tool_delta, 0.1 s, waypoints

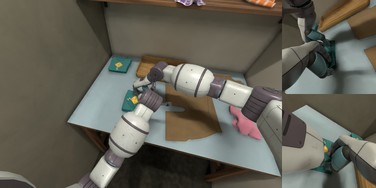R 6 680 542, 9 100 -4, -91 10 41, 28, tips 21 34 153, 30 82 155, 6 82 154. L 14 680 420, -11 99 -11, 20 -8 -98, 28, tips 21 -34 153, 30 -82 155, 6 -83 155. Base. Camera 1528, 0 78 63, 100 0 0

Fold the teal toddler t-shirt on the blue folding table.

R493448507498500500499t500500500i500499500m500500500 L523543497502499500499t500499500i500501500m500500500 B500500500
